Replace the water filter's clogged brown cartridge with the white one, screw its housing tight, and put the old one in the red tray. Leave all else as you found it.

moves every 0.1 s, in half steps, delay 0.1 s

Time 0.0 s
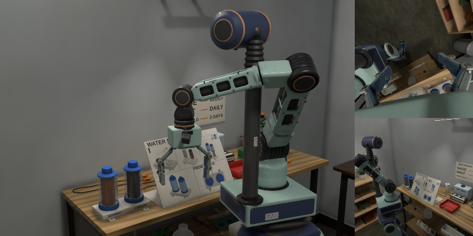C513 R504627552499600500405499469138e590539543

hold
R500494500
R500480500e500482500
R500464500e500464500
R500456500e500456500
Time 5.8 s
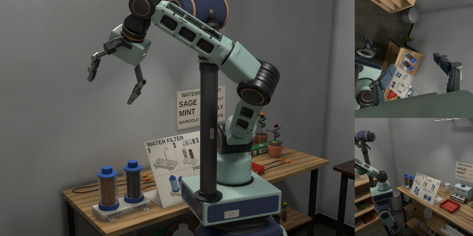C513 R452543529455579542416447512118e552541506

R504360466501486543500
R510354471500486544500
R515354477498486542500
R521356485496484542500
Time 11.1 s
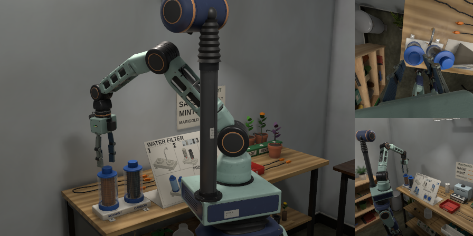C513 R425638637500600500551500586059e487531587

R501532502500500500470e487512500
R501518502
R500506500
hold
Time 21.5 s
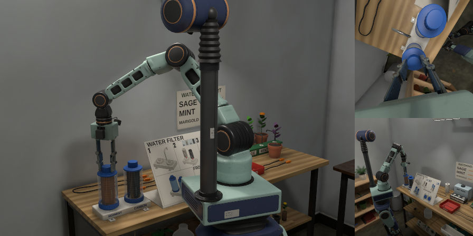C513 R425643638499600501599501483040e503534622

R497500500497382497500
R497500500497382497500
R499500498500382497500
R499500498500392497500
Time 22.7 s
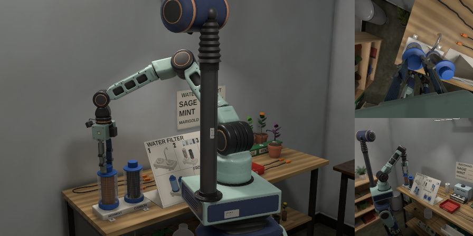C513 R425643638500600500530500595047e507541634

R501500502502510499500
R501502502502550499500
R500500500501594502500
R500500500501614502500
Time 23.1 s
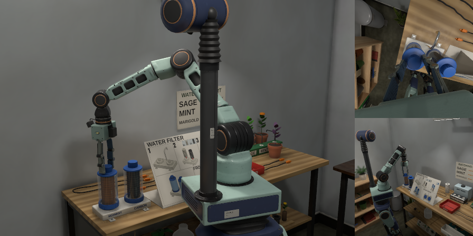C513 R425643638501600500546499589053e506540632

R502500499500616500500
R500500500500618500500
R501500502503620500500
R500500500503618500500
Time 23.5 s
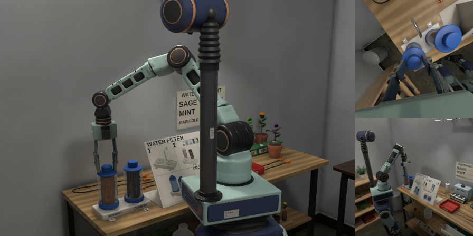C513 R425643638500600500598500521053e503536625

R500500500500618500500
R500500500500616500500
R500498500502618499500
R500498500502620499500
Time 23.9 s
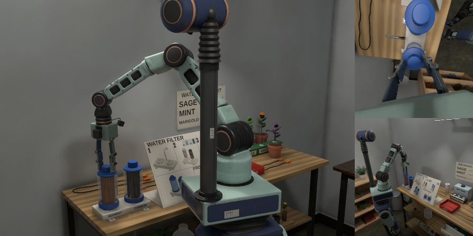C513 R425643638500600500570500428053e500532617

R500500500503618500500
R500500500503618500500
R500500500501616502500
R500502500501618502500
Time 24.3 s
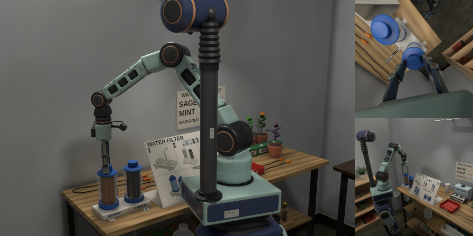C513 R425643638500600501499501400053e497531611

R500500500500618500500
R500500500500620500500
R500500500502618499500
R500500500502618499500
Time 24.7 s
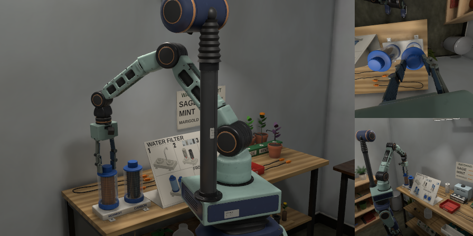C513 R425643638500600500421500438053e494530606

R500500500503620500500
R501500502503620500500
R500500500501616502500
R500500500501618502500
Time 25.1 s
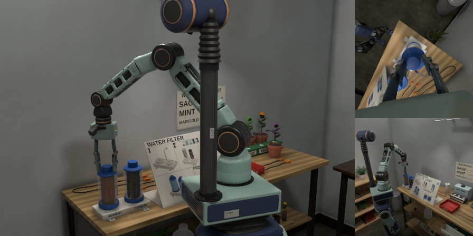C513 R425643638500600500406500534053e491530598

R500500500502618499500
R500500500502618499500
R500500500501620502500
R500500500501618502500
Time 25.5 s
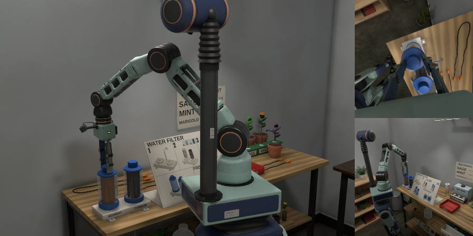C513 R425643638500600500458500591053e488531593

R500500500502608499472
R500500500502568499500
R500500500500522500500
hold
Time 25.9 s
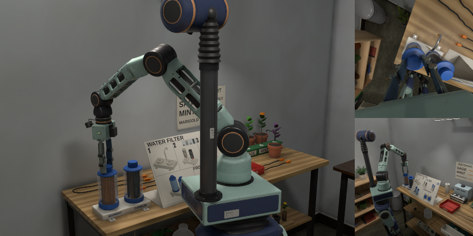C513 R425643638500600500530499595043e485532588

hold
R502500499500500500500
R502500499500492500500
R503500500500450500500
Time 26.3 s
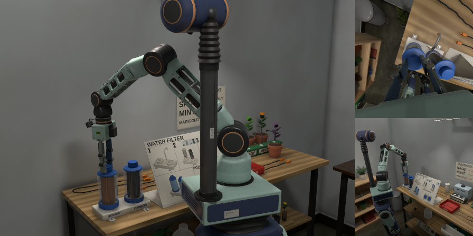C513 R425643638500600500531500595040e485532588

R501500502499404498500
R501500502499384498500
R501500502497382500500
R501500502497382500500
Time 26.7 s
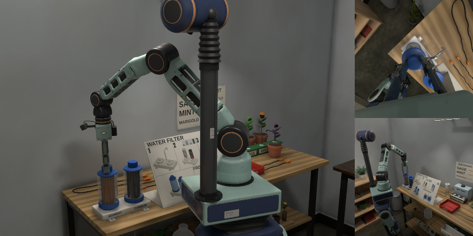C513 R425643638500600501473499596040e487531592

R501500502497380500500
R500500503496380498500
R500500503496380498500
R500500503497380497500
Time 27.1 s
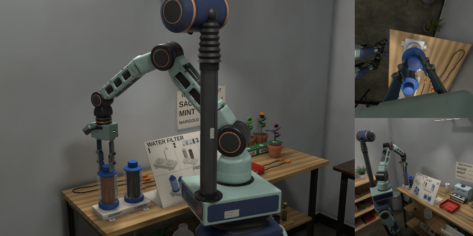C513 R425643637499600502408499540040e491530598

R498500504497380497500
R498500504499380496500
R498500504499380496500
R497500503500380497500
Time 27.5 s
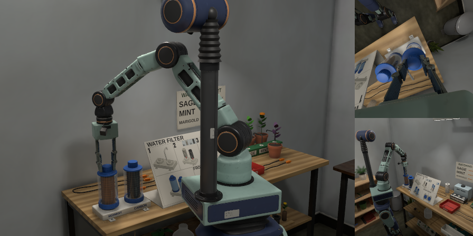C513 R425643637499600500412499453040e495529605

R497500503500380497500
R496500501502380499500
R496500501500380500500
R496500501500378500500
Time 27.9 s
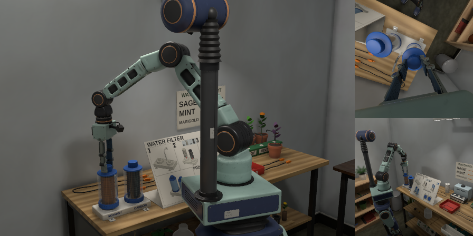C513 R426643638500600500481500402040e497530611

R496500501500380500500
R494500499498382501500
R496500498498380501500
R496500498497382500500
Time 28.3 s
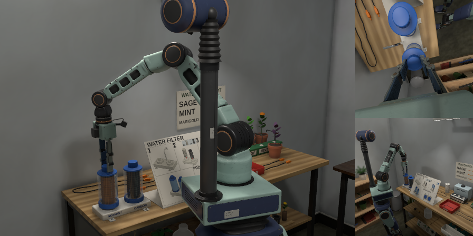C513 R426643638500600501566500425040e500532617

R496500498497382500500
R496498498496382498500
R496498498496380498500
R497496497497380497500
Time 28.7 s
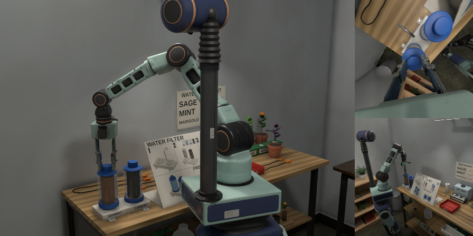C513 R425643638499600501600501504040e504534624

R497494497499380498500
R499492498499378498500
R499490498499388498500
R499490498500432497500
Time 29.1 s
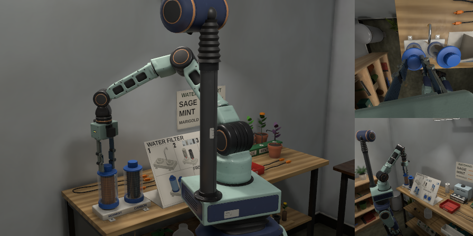C513 R425643638499600500558500582040e506539631

R500496500500478500500
R497500500500496500500
hold
hold
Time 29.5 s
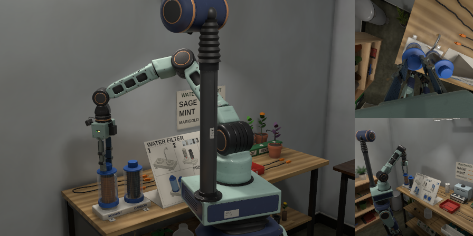C513 R425641638500600500530500595040e507540633

R502468499
R502434499
R501404502
R500392500
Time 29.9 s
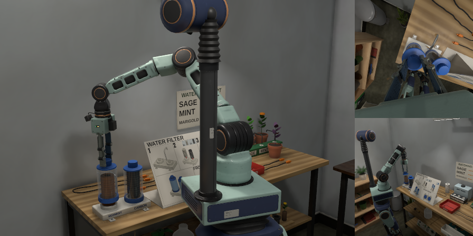C513 R425634638500600501531499595040e508538631

R500390500
R497402503500502500500
R486418514500510500500
R475438526500522500500
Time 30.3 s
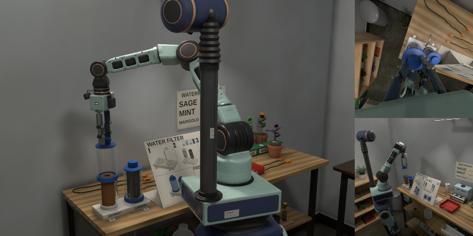C513 R425611638500600500531500595040e511532626

R460464543500540500500
R452488555502558499500
R447516558503568500500
R450538556504572502500
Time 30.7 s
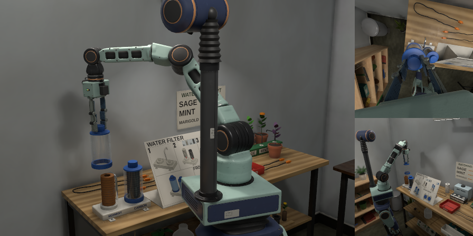C513 R417602646501600499557500582040e502537626

R461562544503572503500
R471582534501574502500
R474598529501576502500
R474606529503580500500
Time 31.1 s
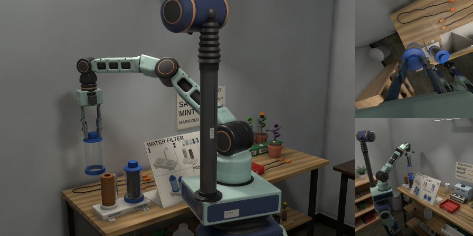C513 R408618657501600500594500533040e489551628

R476610527503584500500
R477606526501580502500
R482582519501562502500
R489558514501546502500
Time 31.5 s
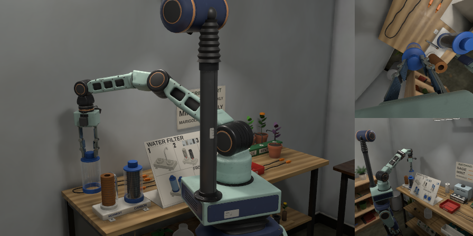C513 R403639663500600500598500479040e484560629

R495528507501524502500
R498506501
hold
hold
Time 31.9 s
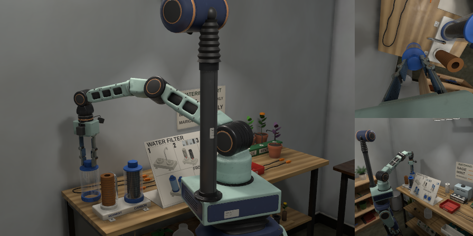C513 R401647664500600500591501459040e481565630

R500500500
hold
hold
R500506500
R500514500
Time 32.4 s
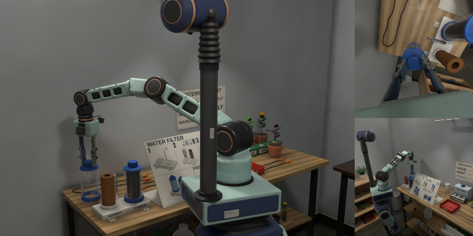C513 R401647665500600501591501459040e481565630

R500518500
R500516500
R502516499
R503516500500500500529
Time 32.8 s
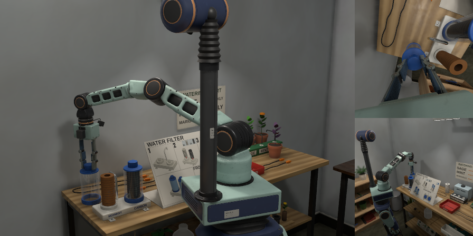C513 R401651664500600500591500459040e481566630

R501508502
hold
hold
hold
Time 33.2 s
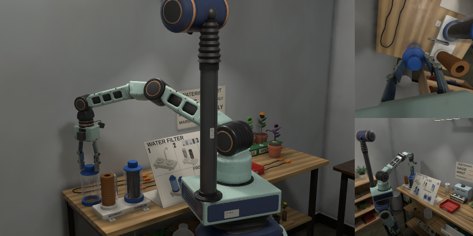C513 R402653665500600500591500459069e481567630

hold
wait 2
R502472496
R508446491500500500503
R523440474
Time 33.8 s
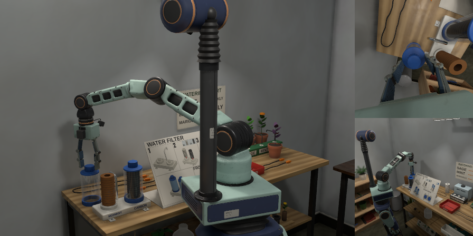C513 R402649664500600500591500459069e481566630

R539456456499500498506e544430498
R556476439
R567494427500500500503
R571502422
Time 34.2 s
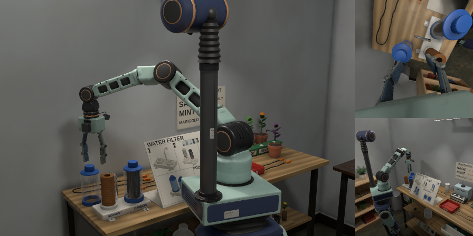C513 R411641653500600501591500459077e491550629

R568508425
R553520444
R532532464
R515546483
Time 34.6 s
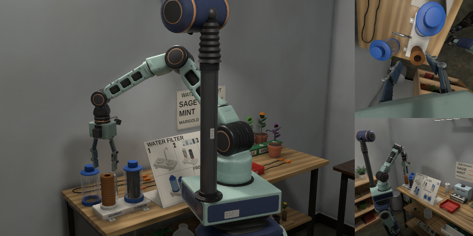C513 R425645638499600501591501459079e502535623

R505554493
R502556499
R500544500
R500526500
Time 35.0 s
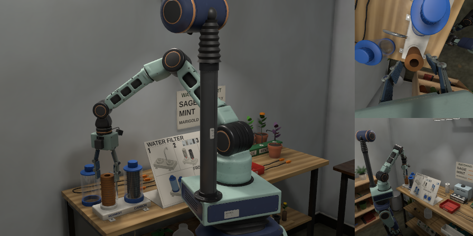C513 R425655638500600500591500459079e499539625

hold
hold
R500500500500500500472
hold
hold
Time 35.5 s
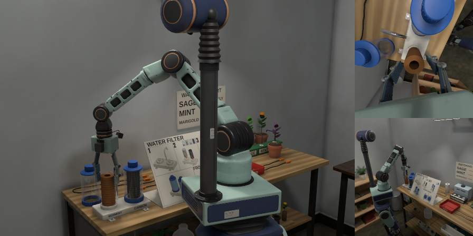C513 R425657638500600500591500459079e498540626

hold
hold
hold
hold
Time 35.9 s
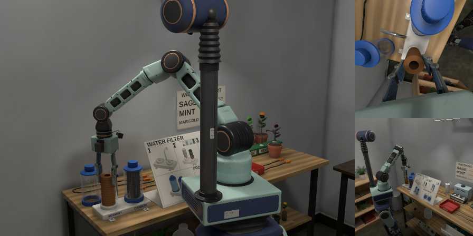C513 R425657638500600500591500459055e498540626

R500500500500500500494
hold
hold
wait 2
R500466500
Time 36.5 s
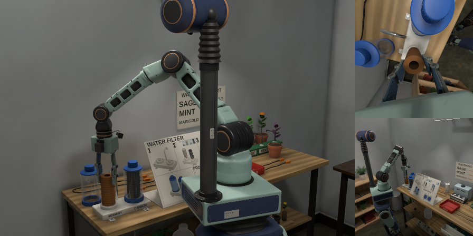C513 R425657638500600500591500459055e498540626

R498428504
R500400513
R499390524
R497398538
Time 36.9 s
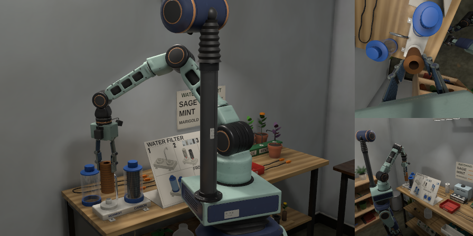C513 R425641640500600501591500459055e502535623

R498420551
R495448571
R495474586
R495494602
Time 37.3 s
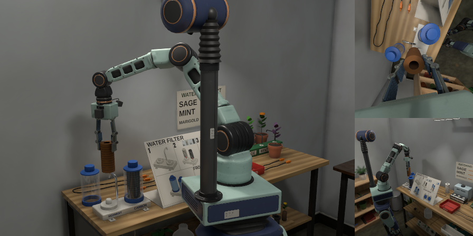C513 R425625652500600500591500460055e505534624

R495506615
R494528613
R494552600
R495580576
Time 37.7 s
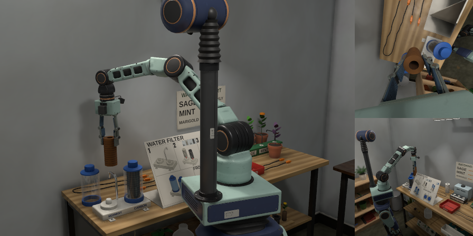C513 R424628676500600499591499459055e501545633

R497600554
R499614537
R497612525
R497594518
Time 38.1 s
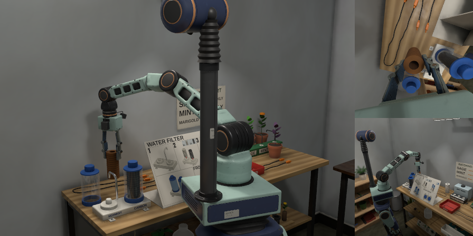C513 R424651688500600500591500459055e496560641

R499566514
R499532506
R500510500
hold
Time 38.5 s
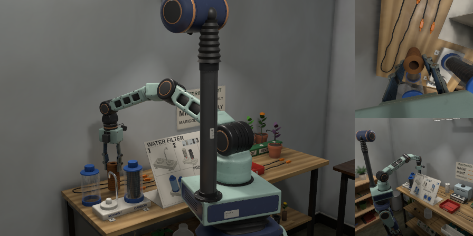C513 R423663690500600501591500459055e494569643

hold
R500510500
R500520500
R500526500
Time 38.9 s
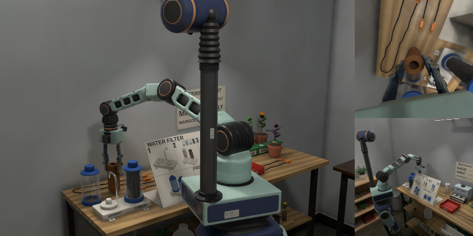C513 R423664690500600501591500459055e494569643

R502524499500502500525
R502516499
R500504500500500500500
hold
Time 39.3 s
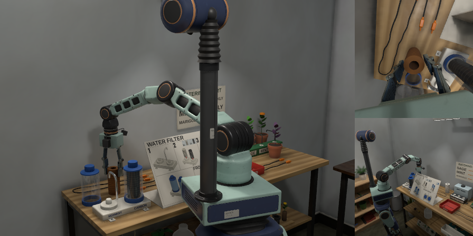C513 R423669690500600501591500459069e493572644

hold
hold
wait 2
R501472502
R503444503
